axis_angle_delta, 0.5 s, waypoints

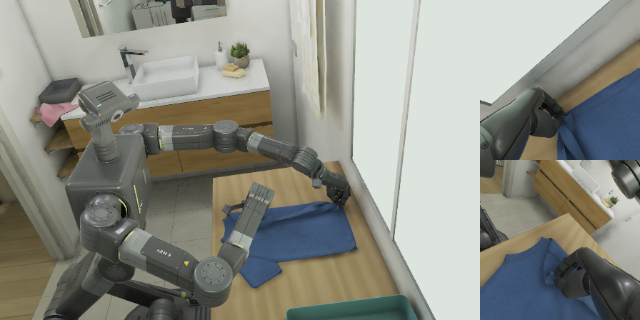R 425 7 27, -1 -1 -100, -26 97 -1, 0, tips 17 44 122, 21 58 126, 4 55 125, -13 52 122, -28 54 109. L 729 54 31, 0 0 -100, -100 -2 0, 0, tips 10 -48 121, 20 -55 126, 3 -58 127, -12 -49 122, -28 -51 109. Base. Camera 483 -994 961, -5 83 -55, 99 -3 -14

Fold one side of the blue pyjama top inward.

right position: 0.0 -0.1 0.2; rotation: 0.55 -0.58 0.60 0.8; gripper: 2.7; thumb: -0.2 -2.1 0.2; index: 0.0 1.1 0.0; middle: 0.0 1.4 0.1; ring: 0.0 1.7 0.0; little: -0.1 1.7 0.0
left position: 0.0 0.0 0.1; rotation: 0.20 0.98 -0.04 0.3; gripper: 2.4; thumb: 0.6 2.4 0.3; index: 0.1 -1.2 -0.1; middle: 0.1 -0.9 -0.2; ring: 0.0 -1.8 -0.1; little: 0.0 -1.8 0.0
base: 0.0 0.0 0.0
